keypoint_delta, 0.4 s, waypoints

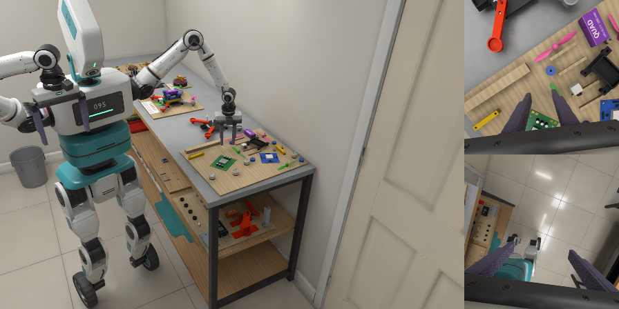R -526 617 1054, 0 100 0, -74 0 -67, 128. L 8 966 1612, 0 100 0, 99 0 14, 48. Base. Camera 1020, 2 54 84, 100 -3 0

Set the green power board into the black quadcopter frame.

R500500500 L488502412496500467501500527 B500500500
